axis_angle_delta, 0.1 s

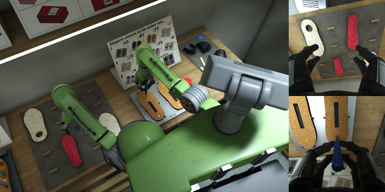R 574 19 119, 0 1 -100, -20 98 1, 9, tips 18 -11 146, 18 14 146, -18 6 145, -18 -4 145. L 422 391 181, 0 -1 -100, -1 100 -1, 96, tips 19 56 147, 18 -56 146, -18 -56 147, -18 56 147. Base. Camera -146 271 1192, 51 -18 -84, -33 -94 0

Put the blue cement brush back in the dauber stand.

right position: 1.7 0.3 -0.6; rotation: 0.24 -0.97 0.02 1.0; gripper: 0.0; thumb: 0.0 1.6 -0.8; index: -0.2 -2.3 -1.1; middle: 0.0 -2.2 -1.2; ring: 0.0 2.2 -1.3
left position: 0.0 0.0 0.0; gripper: 9.6; thumb: 0.0 0.0 0.0; index: 0.0 0.0 0.0; middle: 0.0 0.0 0.0; ring: 0.0 0.0 0.0
base: 0.0 0.0 0.0
